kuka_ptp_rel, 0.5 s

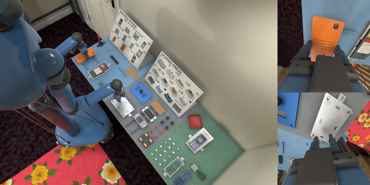R joints 12 -14 118 0 -104 42, 366 -271 90, -1 0 -100, -81 -59 0, 36. L joints 8 -14 112 0 -96 -7, 371 252 50, 0 0 -100, 0 -100 0, 81. Torso joints 792. Base. Camera 151 -775 1407, 25 31 -92, 79 -62 0

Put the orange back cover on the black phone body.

R: PTP_REL {A1 -0.02, A2 -0.05, A3 0.06, A4 -0.01, A5 0.01, A6 0.02}
L: PTP_REL {A1 -19.23, A2 3.33, A3 -2.32, A4 -0.47, A5 -1.07, A6 19.17}
L: GRIP(78.1)
